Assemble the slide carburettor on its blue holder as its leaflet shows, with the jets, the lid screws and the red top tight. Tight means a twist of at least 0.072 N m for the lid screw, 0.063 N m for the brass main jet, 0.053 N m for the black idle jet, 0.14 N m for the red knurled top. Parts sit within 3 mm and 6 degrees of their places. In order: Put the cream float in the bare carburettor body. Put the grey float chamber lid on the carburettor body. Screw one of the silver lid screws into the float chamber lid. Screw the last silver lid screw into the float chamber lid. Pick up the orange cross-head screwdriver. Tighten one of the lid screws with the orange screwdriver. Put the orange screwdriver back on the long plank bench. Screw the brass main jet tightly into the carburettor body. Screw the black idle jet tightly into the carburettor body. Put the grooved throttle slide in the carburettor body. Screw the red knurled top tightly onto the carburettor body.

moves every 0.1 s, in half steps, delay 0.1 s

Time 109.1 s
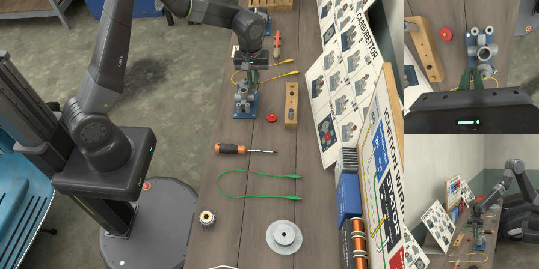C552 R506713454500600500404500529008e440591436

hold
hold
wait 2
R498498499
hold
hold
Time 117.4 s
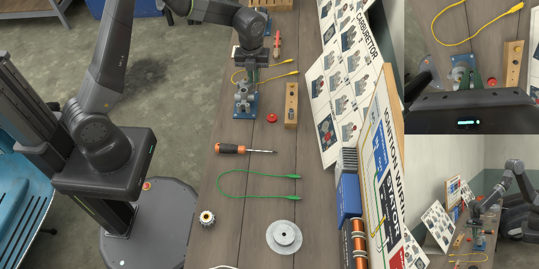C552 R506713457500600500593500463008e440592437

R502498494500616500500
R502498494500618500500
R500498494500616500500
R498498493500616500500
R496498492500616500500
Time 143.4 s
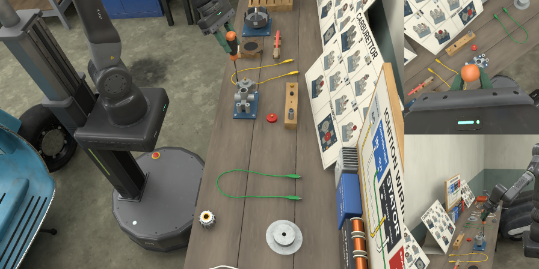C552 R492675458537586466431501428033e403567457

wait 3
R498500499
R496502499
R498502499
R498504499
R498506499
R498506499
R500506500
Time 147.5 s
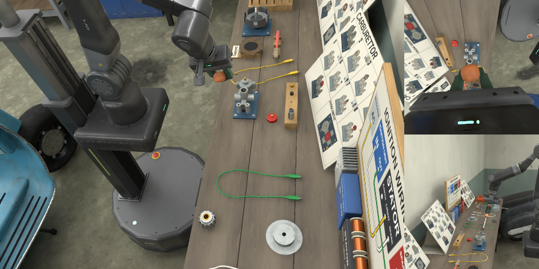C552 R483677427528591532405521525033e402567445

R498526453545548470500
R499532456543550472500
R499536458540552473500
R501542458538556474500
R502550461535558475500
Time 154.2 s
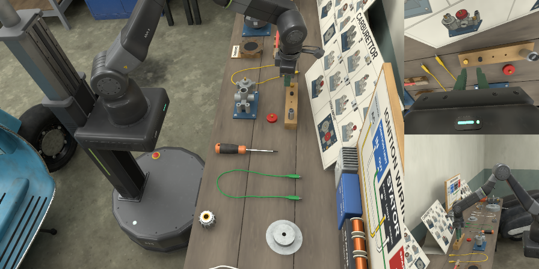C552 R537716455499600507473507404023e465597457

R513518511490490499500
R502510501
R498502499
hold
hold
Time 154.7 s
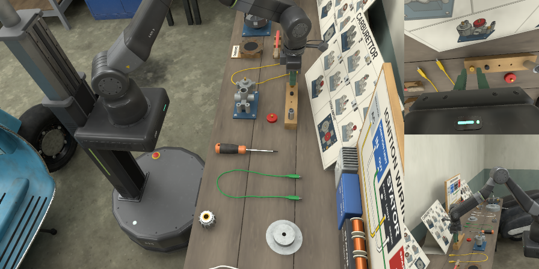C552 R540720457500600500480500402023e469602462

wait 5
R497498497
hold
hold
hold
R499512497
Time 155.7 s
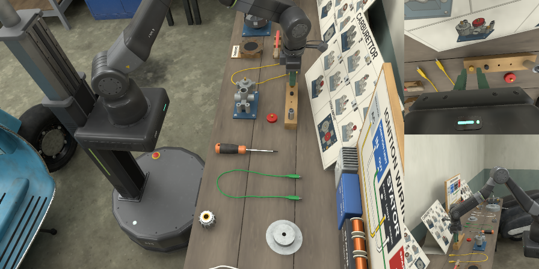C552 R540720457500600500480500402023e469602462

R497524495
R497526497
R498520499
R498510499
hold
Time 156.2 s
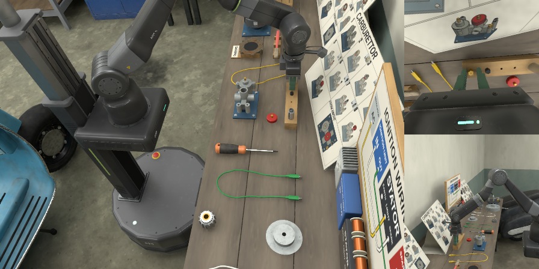C552 R540725457500600500480500402023e471604462

hold
R498500499501500498477
hold
R498498499
hold
hold
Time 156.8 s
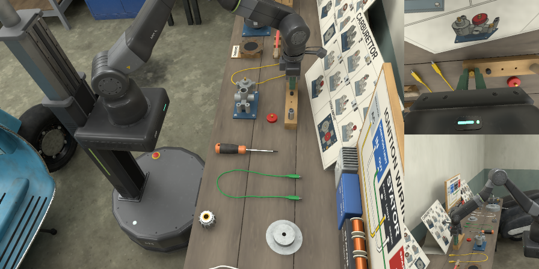C552 R540725457500600500480500402014e471604462

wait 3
R497484497
R497470497
R497456497
R495446496499494502500
R484430491500464500500
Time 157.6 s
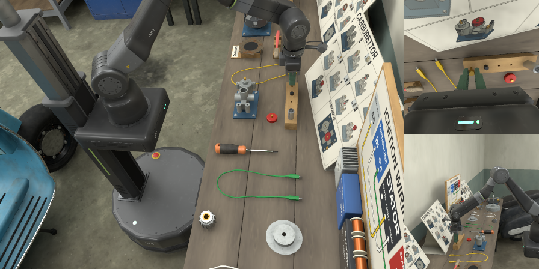C552 R540719457500600500480500402014e469601462

R471420487500432500500
R455426482500414500500
R448442477500406500500
R445456474500404500500
R443466474499404502500
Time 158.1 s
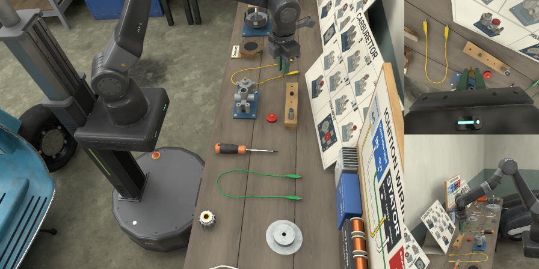C552 R530701452501600500549500413014e456589459

R441476475499402502500
R441482475500402500500
R441488473500402500500
R439494472500402500500
R439500474500402500500
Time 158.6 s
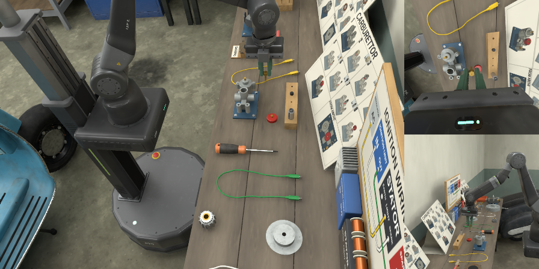C552 R514696445500600500599500486014e443580455

R437504474500402500500
R434510471498404499500
R432520470500406500500
R437534474500414500500
R447544477500428500500
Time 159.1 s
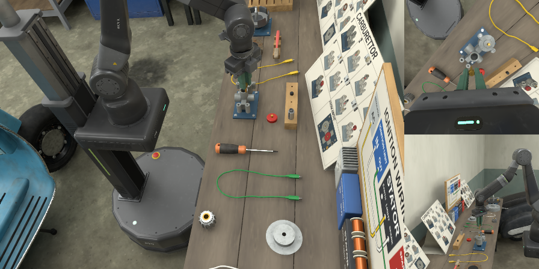C552 R496700438500600500572500569014e433575452

R465540485500452500500
R483528493500478500500
R494514498500492500500
hold
hold
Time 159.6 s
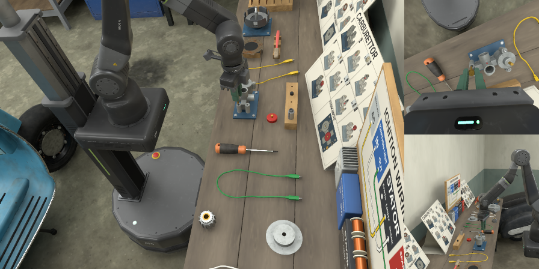C552 R490708435500600500548500588014e435576450

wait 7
R500500500
hold
hold
R497498501
hold
R499502502
R500508500
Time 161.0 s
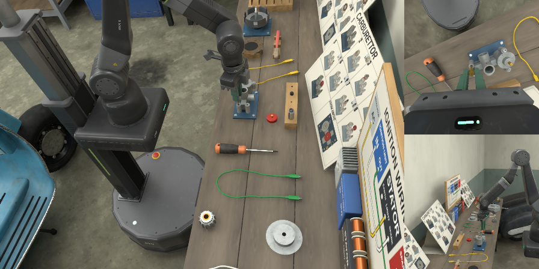C552 R490708436500600500548500588014e435576451

R500510500
R498510499
R498510499
R498510499
R498508499
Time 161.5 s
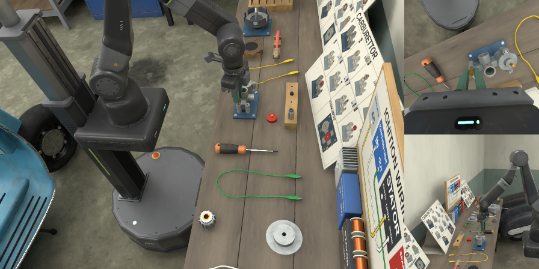C552 R491710436500600500548500588014e438577451

R498508499
R498510499
R497510501
R497510501
R498508499
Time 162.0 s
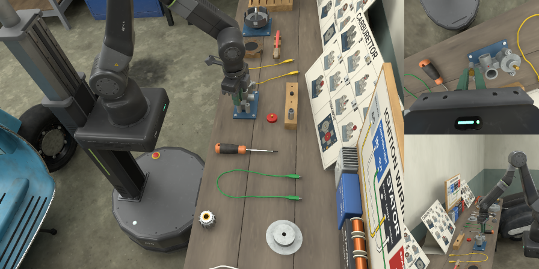C552 R491713436500600500548500588014e440579451

R498510499
R498510499
hold
hold
R500502500500548500500
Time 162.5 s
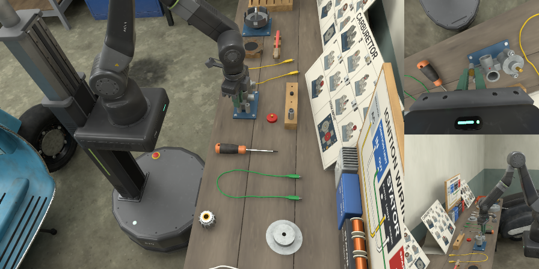C552 R490715436500600500548500588014e442580451

R500502500500598500500
R500502500500616500500
R500502500500616500500
R500502500498616499500
R500502500500616500500
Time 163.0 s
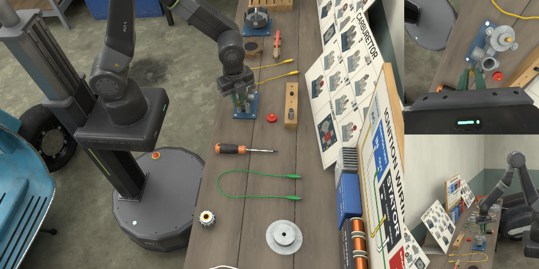C552 R490715436500600501596500528014e442580451

R498502499500616500500
R498502499500616500500
R498502499500616500500
R497502501500618500500
R497502501500618500500
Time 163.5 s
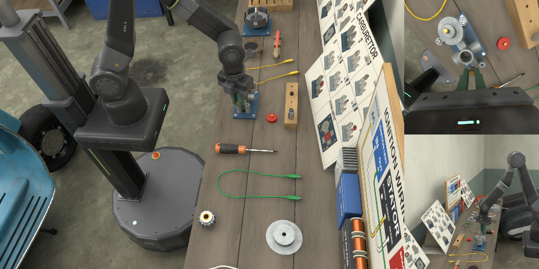C552 R491715436500600500569500428014e442580451

R497502501500616500500
R497502501500616500500
R497502501500616500500
R497502501500616500500
R497502501500616500500
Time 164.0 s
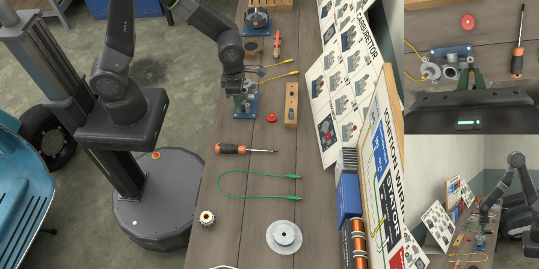C552 R491716435500600500468500405014e442580451

R497502501500618500500
R497502501500618500500
R497502501500616500500
R497502501500616500500
R499502502500616500500
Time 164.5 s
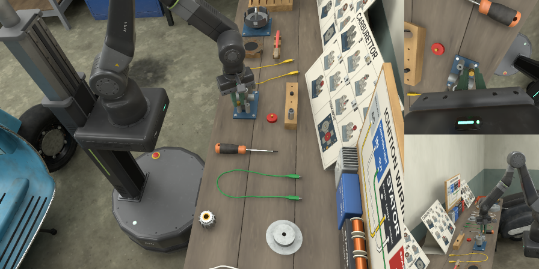C552 R491716435500600500401500485014e442580451

R499502502501616498500
R499502502501616498500
R499504502500610500514
R499504502500570500505
hold
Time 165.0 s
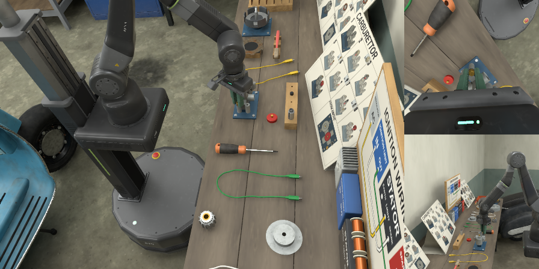C552 R490716435500600500439500579014e442580451

hold
hold
hold
R498498499500492500500
R498496499500452500500
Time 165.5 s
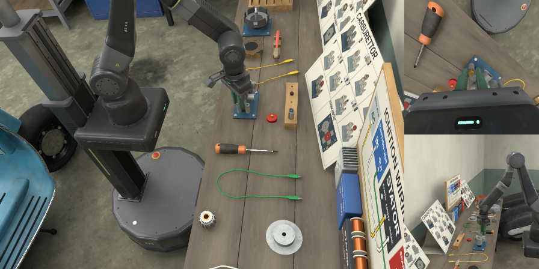C552 R491716436500600500448500585019e443580451

R498498499500410500500
R497498501500390500500
R497498501500384500500
R498498499500384500500
R498498499502384501500
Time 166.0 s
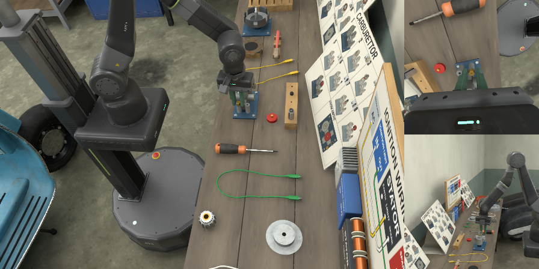C552 R491716436500600499403500523019e442580451

R498498499502384501500
R498498499500386500500
R498500499500386500500
R498500499500384500500
R498498499500384500500
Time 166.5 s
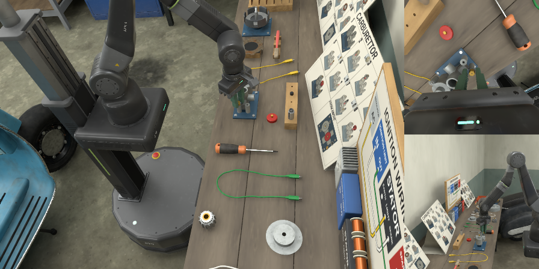C552 R491716436500600500434500424019e442580451

R498498499500386500500
R498498499500386500500
R498498499500384500500
R497498501500384500500
R497500501500384500500
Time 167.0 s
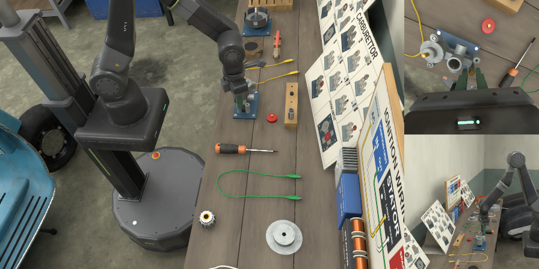C552 R491716436500600500537500407019e442580451

R498500499500386500500
R498498499500386500500
R498498499500384500500
R500498500500384500500
R500498500500386500500
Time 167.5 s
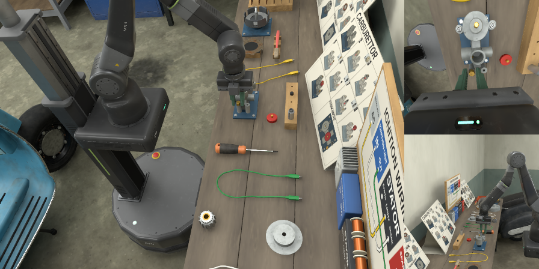C552 R490716436500600500599500490019e442580451

R498498499500386500500
R498498499501384498500
R498498499501392498481
R498500499500434500500
R497500501500476500500
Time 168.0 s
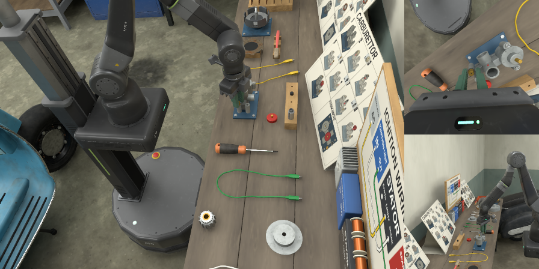C552 R491715436500600500557500582019e442579451

hold
hold
hold
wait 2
R499498502500550500500
R499498502500598500500
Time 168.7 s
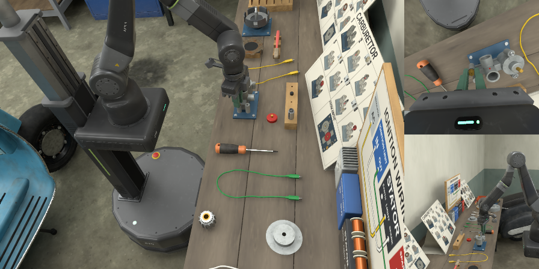C552 R490716435500600500552500586014e442580451

R499498502500616500500
R499498502500616500500
R499498502500616500500
R499498502500618500500
R499498502500618500500
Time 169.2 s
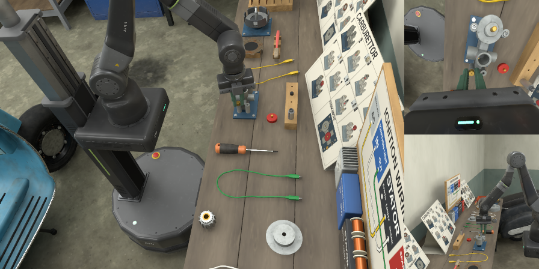C552 R491716435500600500600500496014e442580451

R499498502500618500500
R499498502501618498500
R499498502501618498500
R497498501500618500500
R497498501500618500500
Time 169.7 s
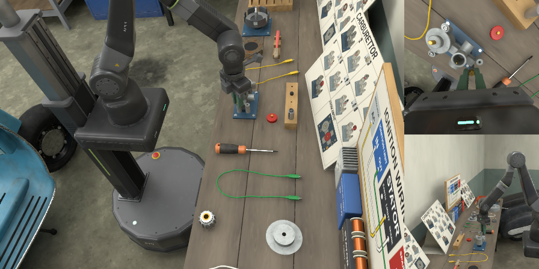C552 R491716435500600500542500409014e442580451

R497498501500618500500
R497498501500616500500
R497498501500616500500
R499500502500618500500
R499500502500618500500
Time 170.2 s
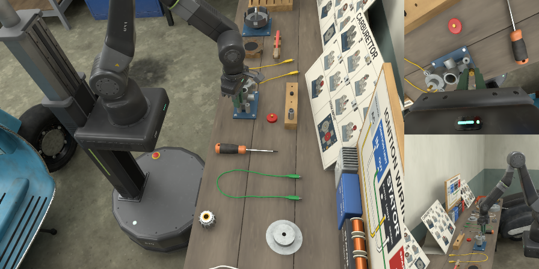C552 R491716435500600500439500421014e442580451

R499500502500616500500
R499500502500616500500
R499500502500618500500
R499500502501618498500
R499500502501616498500
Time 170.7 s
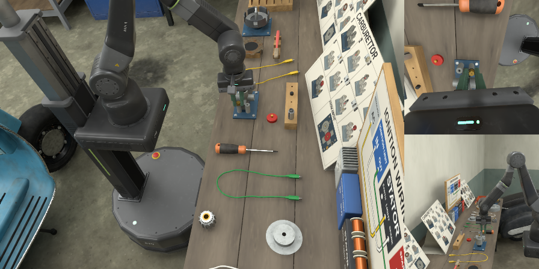C552 R490716435500600500402500518014e442580451

R499500502500616500500
R499500502500610500514
R499500502500568500505
R499500502500524500500
hold
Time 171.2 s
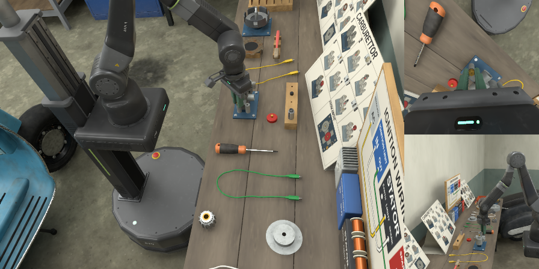C552 R490716435499600500447500585014e442580451

hold
R498498499
R498498499500492500500
R498498499500452500500
R498498499501410498500
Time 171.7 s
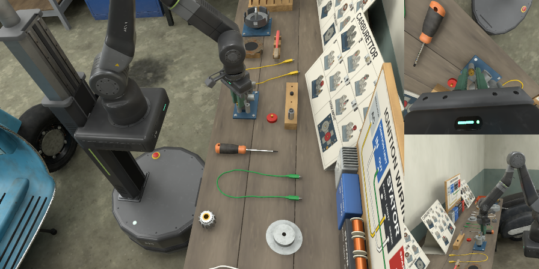C552 R491716436499600500442500581019e442580451

R498498499501390498500
R498500499500386500500
R498500499500384500500
R498500499500384500500
R498498499500384500500
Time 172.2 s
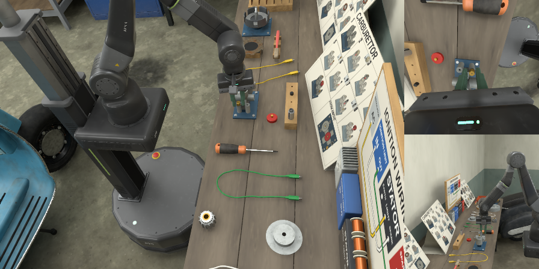C552 R491716436500600500400500491019e442580451

R497498501500384500500
R497498501500386500500
R498500499500386500500
R500500500500384500500
R500498500500384500500
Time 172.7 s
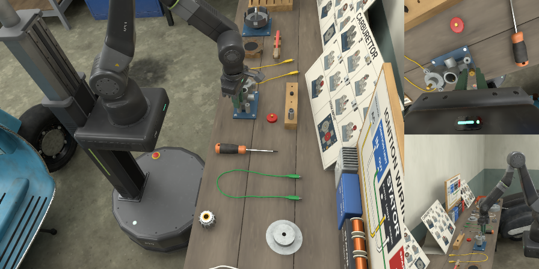C552 R491716436500600500462500407019e442580451

R498498499500386500500
R498498499500386500500
R498500499500384500500
R498500499500384500500
R498498499500384500500
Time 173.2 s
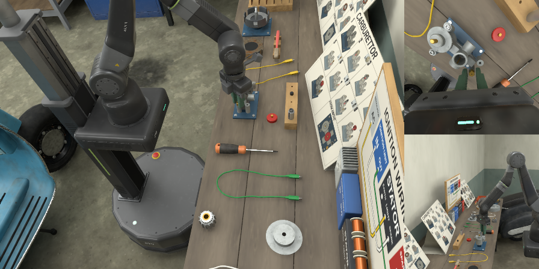C552 R491716436500600500565500424019e442580451

R498498499501384498500
R500498500501386498500
R498498499500386500500
R498500499500384500500
R498500499500384500500
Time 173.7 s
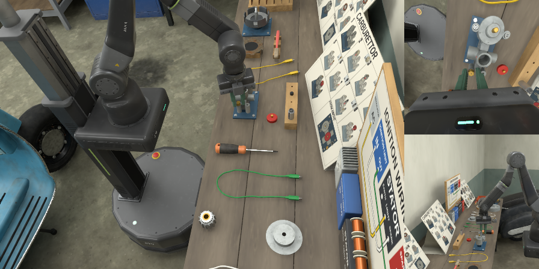C552 R491716436499600500597500522019e442580451

R500498500501386498500
R500498500501394498481
R498498499500432500500
hold
hold
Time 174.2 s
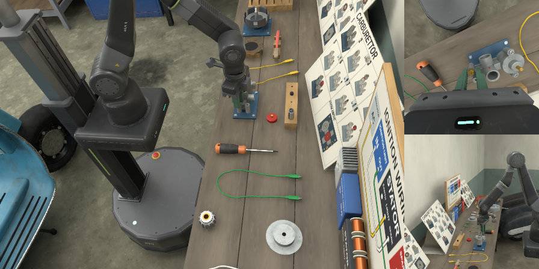C552 R491716436499600500548500588019e442580451

hold
hold
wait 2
R499500502501548498500
R499500502501594498500
R499500502500612500500
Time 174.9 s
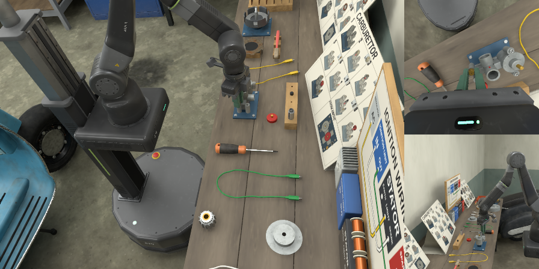C552 R491716435500600500560500580014e442580451

R499500502500614500500
R499500502500614500500
R499500502500614500500
R501500503500616500500
R501500503500616500500
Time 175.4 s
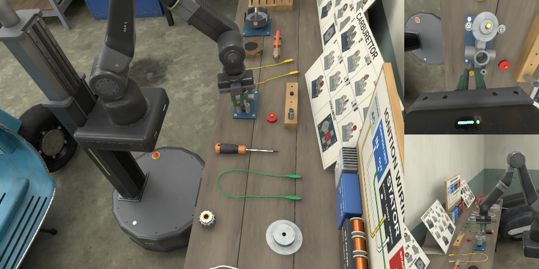C552 R490716435500600500599500487014e442580451

R501500503501614498500
R501500503501614498500
R501500503500614500500
R502500501500614500500
R502500501501614498500
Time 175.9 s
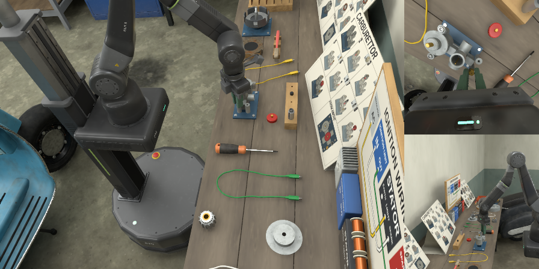C552 R490716435500600500536500407014e442580451

R502500501501616498500
R502500501500616500500
R502500501500614500500
R502500501498614499500
R503500499498614499500
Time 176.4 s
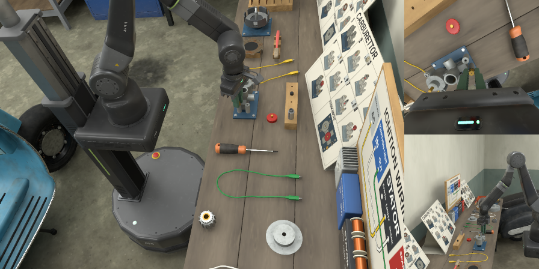C552 R490716436499600500435500424014e442580451

R503500499499614497500
R503500499499614497500
R501500498501614498500
R501500498501608498514
R501500498500568500505
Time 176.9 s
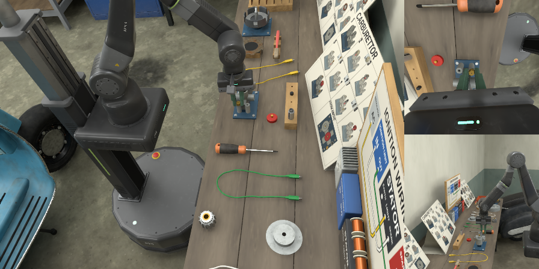C552 R491716436500600500402500520014e442580451

R501500498498524499500
hold
R497500501
hold
R498500499500492500500
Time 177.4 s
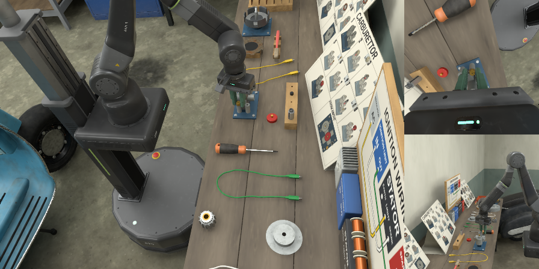C552 R491716436500600500412500548019e442580451

R498498499500454500500
R498498499500412500500
R498498499500394500500
R498500499500390500500
R498500499500390500500
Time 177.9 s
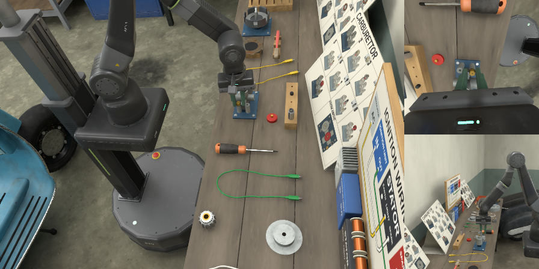C552 R491716436500600499400500495019e442580451

R498498499500390500500
R498498499500390500500
R497500501500388500500
R497500501500388500500
R498498499500390500500
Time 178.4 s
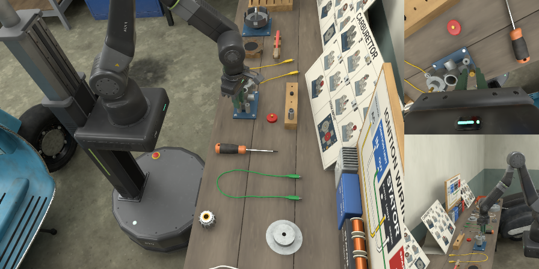C552 R491716436501600500454500411019e442580451

R498498499500390500500
R498498499500390500500
R498500499500390500500
R498500499500390500500
R498498499500388500500
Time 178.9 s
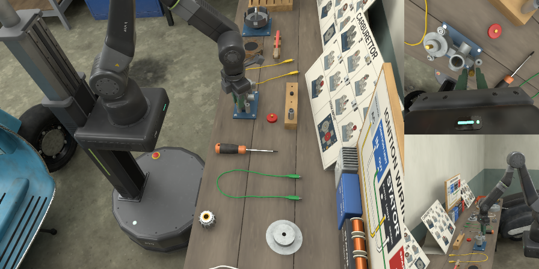C552 R491716436500600501554500416019e442580451

R498498499498388499500
R498498499498390499500
R497500501500390500500
R497500501500390500500
R498498499500398500481
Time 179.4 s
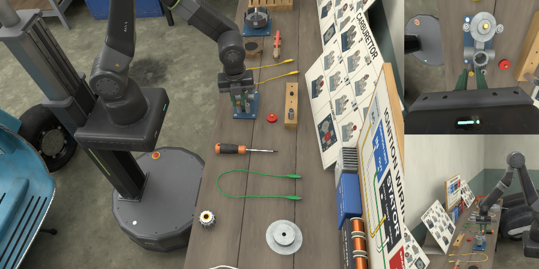C552 R491716436500600500600500505019e442580451

R498498499500436500500
hold
R500500500500496500500
hold
hold
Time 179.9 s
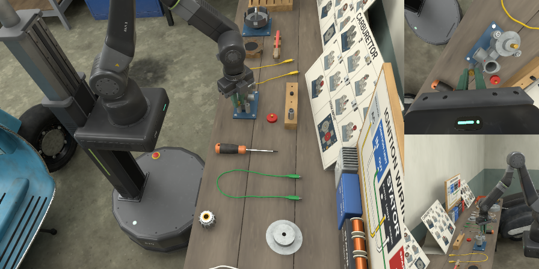C552 R491716435499600500585501552014e443580451

R500498500501508498500
R500498500501548498500
R500500500501592498500
R500500500500610500500
R500500500500614500500
